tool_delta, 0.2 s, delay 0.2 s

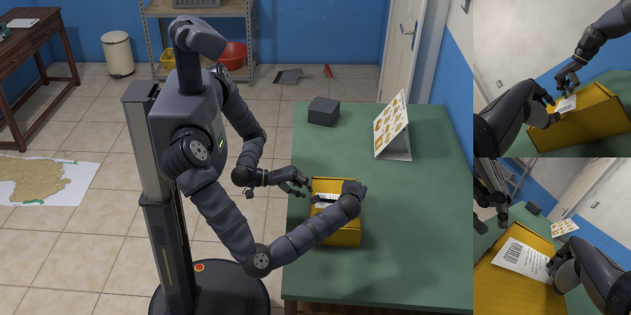R 307 1077 1161, 14 90 40, 29 -43 86, 0, tips 21 44 80, 17 49 125, 6 44 74, -10 40 66, -22 39 60. L 170 1053 1185, 73 67 -13, -67 74 -4, 6, tips 15 -32 125, 15 -62 126, 7 -43 74, -10 -40 66, -22 -39 60. Base. Camera 1987, -4 60 80, 100 6 0

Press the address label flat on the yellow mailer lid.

R501498503501500500500t499500500i500498500m500500500r500500500l500500500 L461482502503498510511t500508500i500493500m500500500l500500500 B500500500
